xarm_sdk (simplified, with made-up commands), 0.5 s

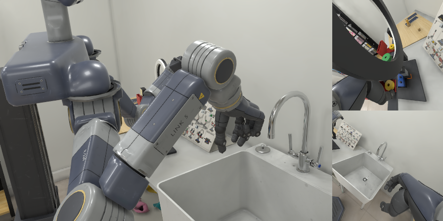R 349 -329 494, -7 16 -99, 91 42 0, 35, tips 15 22 124, 23 71 126, 7 72 126, -10 41 66, -22 39 60. L 415 588 240, -3 -3 -100, 53 -85 1, 26, tips 15 -26 124, 24 -67 126, 6 -67 125, -9 -40 66, -22 -39 60. Base. Camera 61 -929 828, 23 91 -36, 96 -27 -8
right.set_servo_cartesian([349.0, -329.4, 494.1, 179.9, -9.9, 114.9])
right.set_gripper_position(306)
right.move_thumb(15.0, 22.0, 124.2)
right.move_index(23.4, 71.5, 125.6)
right.move_middle(6.6, 71.7, 125.7)
right.move_ring(-9.8, 40.5, 66.2)
right.move_little(-21.5, 38.9, 59.6)
left.set_servo_cartesian([414.6, 587.8, 239.8, 179.7, 2.5, 32.1])
left.set_gripper_position(226)
left.move_thumb(14.8, -26.2, 124.2)
left.move_index(23.7, -66.8, 125.6)
left.move_middle(5.9, -66.7, 125.4)
left.move_ring(-9.5, -39.9, 66.2)
left.move_little(-21.7, -38.8, 59.8)
base.move(0.0, 0.0, 0.0)

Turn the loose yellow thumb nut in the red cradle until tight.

right.set_servo_cartesian([348.0, -329.8, 494.2, 179.9, -9.9, 114.9])
right.set_gripper_position(309)
right.move_thumb(14.8, 21.5, 124.2)
right.move_index(23.4, 71.4, 125.6)
right.move_middle(6.6, 71.8, 125.7)
right.move_ring(-9.9, 40.6, 65.5)
right.move_little(-21.3, 38.9, 59.6)
left.set_servo_cartesian([413.5, 587.7, 239.6, 179.8, 2.7, 9.6])
left.set_gripper_position(69)
left.move_thumb(15.7, -35.8, 122.3)
left.move_index(22.8, -61.5, 123.8)
left.move_middle(5.9, -61.3, 123.8)
left.move_ring(-9.5, -40.2, 62.4)
left.move_little(-20.5, -40.0, 56.5)
base.move(0.1, -0.2, 0.0)
